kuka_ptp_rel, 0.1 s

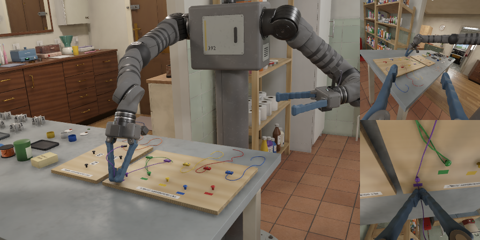R joints 78 4 -96 35 -125 62 21, 802 -84 31, 46 3 -89, -2 100 2, 0. L joints -33 39 31 118 -71 73 -95, 375 317 172, 53 -84 -7, -84 -54 9, 124. Camera 1582 539 487, -85 -44 -29, -44 89 -6

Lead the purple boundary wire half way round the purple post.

R: PTP_REL {A1 0.62, A2 -0.59, A3 -1.03, A4 0.07, A5 1.34, A6 0.91, A7 -9.80}
L: PTP_REL {A1 -0.02, A2 -0.01, A3 0.03, A4 -0.04, A5 0.03, A6 0.06, A7 -0.06}
